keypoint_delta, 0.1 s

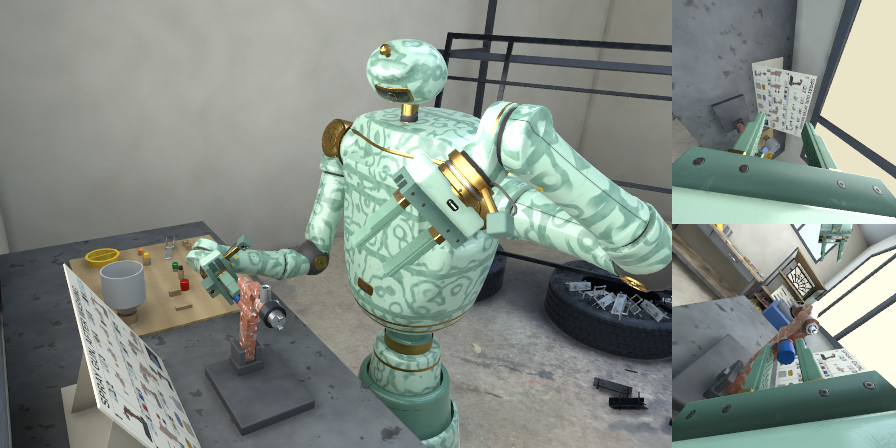R -168 538 922, 53 -1 -85, -40 -89 -24, 32. L 63 274 590, -71 71 -3, -68 -70 -22, 52. Base. Camera 708, 2 37 93, 100 -4 0

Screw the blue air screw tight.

R500500500482475489518527511 L500500500 B500500500
